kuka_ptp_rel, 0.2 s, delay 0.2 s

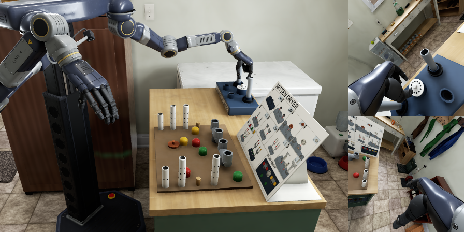R joints 70 79 -47 103 71 -100 19, 464 -361 371, 0 0 -100, 100 0 0, 96, tips 15 -12 123, 21 106 124, 4 106 125, -13 107 122, -28 104 102. L joints 67 64 -46 45 51 -62 -18, 529 648 144, 0 -1 -100, -94 -35 0, 14, tips 15 -26 124, 15 -67 126, 7 -44 74, -10 -40 66, -21 -39 60. Torso joints 702. Base. Camera 1016 -884 756, -45 75 -48, 86 52 1

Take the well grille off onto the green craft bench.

L: PTP_REL {A1 -0.53, A2 -0.90, A3 0.23, A4 -1.62, A5 -0.01, A6 1.79, A7 -1.21}
L: GRIP(0.0)
L: SET_thumb({thumb_x 0.5, thumb_y -6.1, thumb_z -1.1})
L: SET_index({index_x 0.5, index_y 5.7, index_z -1.2})
L: SET_middle({middle_x -0.1, middle_y 0.0, middle_z -1.8})
L: SET_ring({ring_x -0.1, ring_y 0.0, ring_z -1.7})
L: SET_little({little_x 0.9, little_y 0.0, little_z -1.6})
